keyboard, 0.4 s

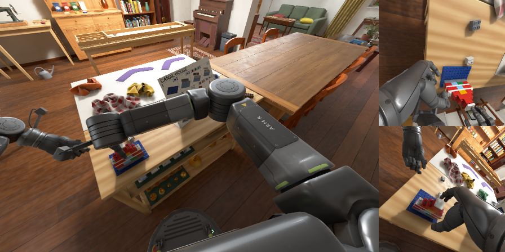R -258 424 257, 0 100 0, -60 0 80, 72, tips 15 4 125, 24 91 126, 6 91 125, -10 40 66, -21 39 59. L -428 476 288, 97 25 -3, 24 -95 -18, 28, tips 16 -17 107, 16 -76 108, 6 -43 74, -10 -40 66, -21 -39 60. Base. Head -13 46. Camera 587, 1 75 66, 100 -1 0

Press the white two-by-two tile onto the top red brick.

R> d8 f4 s11 q1 z3 thumb 0 -10 -1 index 0 5 -1 middle 1 6 0 ring 0 0 3 little 0 0 3
